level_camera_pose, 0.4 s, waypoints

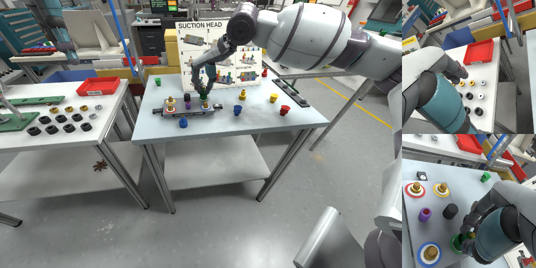R 12 297 559, 1 100 -1, -82 1 58, 7, tips 20 44 152, 33 71 154, 8 72 153. L -333 111 410, 0 100 0, 62 0 -78, 119, tips 22 14 152, 30 -130 154, 6 -130 154. Base. Camera 376, 0 71 71, 100 0 0
R503574390501600499418501558007t500500500i500500500m500500500 L417528352500600500562500422119t500500500i500500500m500500500 B500500500

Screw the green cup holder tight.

R503574390500600500476500597000t504522492i498490496m500493497 L417528353
